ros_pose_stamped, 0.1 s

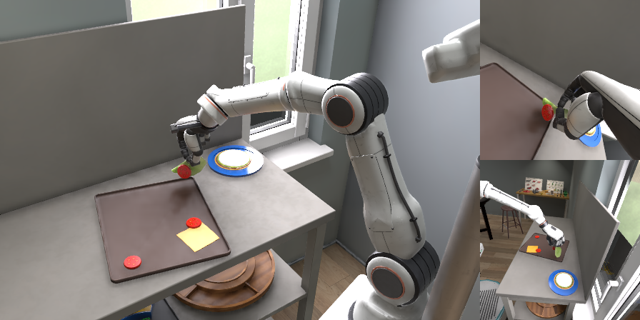R 764 -62 121, 6 0 -100, 93 -37 5, 0, tips 24 58 155, 26 78 156, 9 64 89, -14 61 79, -31 60 72. Camera -138 759 907, 55 -64 -54, -75 -66 2
pose: {position: {x: 0.7643, y: -0.0623, z: 0.1205}, orientation: {x: 0.827, y: 0.562, z: 0.023, w: 0.015}}
gripper: {position: 0.0000}
thumb: {thumb_x: 0.0245, thumb_y: 0.0576, thumb_z: 0.1548}
index: {index_x: 0.0263, index_y: 0.0784, index_z: 0.1565}
middle: {middle_x: 0.0092, middle_y: 0.0644, middle_z: 0.0887}
ring: {ring_x: -0.0142, ring_y: 0.0612, ring_z: 0.0794}
little: {little_x: -0.0313, little_y: 0.0598, little_z: 0.0723}

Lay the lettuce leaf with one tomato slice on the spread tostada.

pose: {position: {x: 0.7645, y: -0.0841, z: 0.1228}, orientation: {x: 0.867, y: 0.498, z: 0.018, w: 0.013}}
thumb: {thumb_x: 0.0251, thumb_y: 0.0624, thumb_z: 0.1527}
index: {index_x: 0.0270, index_y: 0.0741, index_z: 0.1547}
middle: {middle_x: 0.0093, middle_y: 0.0641, middle_z: 0.0892}
ring: {ring_x: -0.0144, ring_y: 0.0617, ring_z: 0.0790}
little: {little_x: -0.0307, little_y: 0.0597, little_z: 0.0724}
